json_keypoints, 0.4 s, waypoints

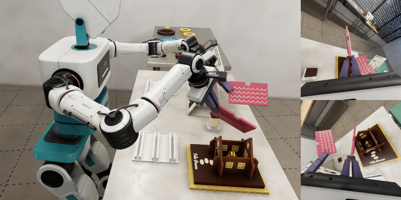R 588 -130 246, 45 39 -80, -43 -69 -58, 8. L 659 6 263, 65 -54 -54, 1 -71 71, 7. Base. Camera 404 -1013 736, -6 88 -47, 100 8 2
{"right": {"points": [534.1, -176.9, 342.5, 594.5, -120.6, 254.3, 582.5, -139.6, 238.3]}, "left": {"points": [581.4, 69.9, 327.6, 659.3, -4.0, 272.3, 659.1, 15.3, 253.0]}, "base": [0.0, 0.0, 0.000]}

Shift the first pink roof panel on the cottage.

{"right": {"points": [517.1, -182.8, 257.2, 591.7, -112.9, 193.5, 590.5, -127.2, 179.6]}, "left": {"points": [580.9, 70.1, 327.8, 659.1, -1.3, 270.4, 659.0, 12.9, 256.2]}, "base": [0.1, 0.2, 0.001]}
